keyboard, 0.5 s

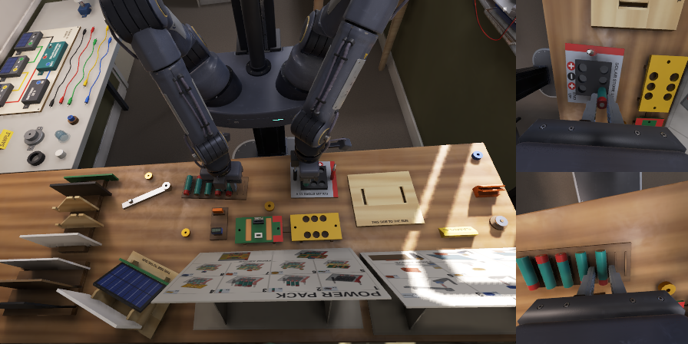R -180 786 395, 0 100 0, 100 0 -8, 25. L 58 737 394, 0 100 0, -4 0 -100, 17. Base. Camera 1659, -10 87 49, 99 11 0

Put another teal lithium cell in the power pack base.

R> x25 L> f5 x17
